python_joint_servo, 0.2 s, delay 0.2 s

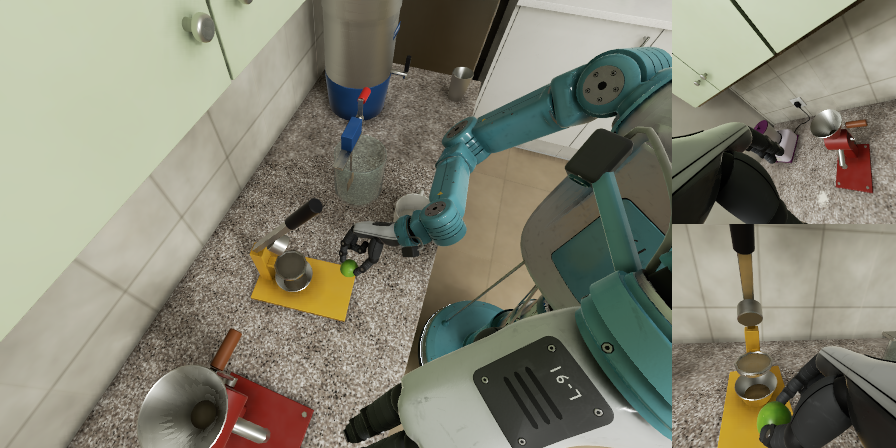R joints 14 36 -35 120 -12 -88 123, 475 -273 134, 59 21 -78, 34 -94 0, 16, tips 15 24 124, 15 65 125, 6 44 63. L joints 113 5 -71 64 67 -98 55, 552 13 522, 0 0 -100, -100 0 0, 96, tips 15 12 123, 21 -106 124, 4 -106 125. Torso joints 433. Camera 618 0 796, -20 -49 -85, -92 40 -1
right.servo_j([0.243, 0.630, -0.607, 2.095, -0.214, -1.544, 2.154])
right.gripper.move(0.016)
right.move_thumb(0.015, 0.024, 0.124)
right.move_index(0.015, 0.065, 0.125)
right.move_middle(0.006, 0.044, 0.063)
left.servo_j([1.975, 0.088, -1.245, 1.120, 1.178, -1.702, 0.960])
left.gripper.move(0.096)
left.move_thumb(0.015, 0.012, 0.123)
left.move_index(0.021, -0.106, 0.124)
left.move_middle(0.004, -0.106, 0.125)
torso.move(0.433)

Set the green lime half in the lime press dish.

right.servo_j([0.368, 0.655, -0.507, 1.907, -0.106, -1.494, 2.126])
right.gripper.move(0.001)
right.move_thumb(0.015, 0.035, 0.122)
right.move_index(0.017, 0.054, 0.122)
right.move_middle(0.006, 0.045, 0.063)
left.servo_j([1.973, 0.089, -1.245, 1.120, 1.178, -1.702, 0.959])
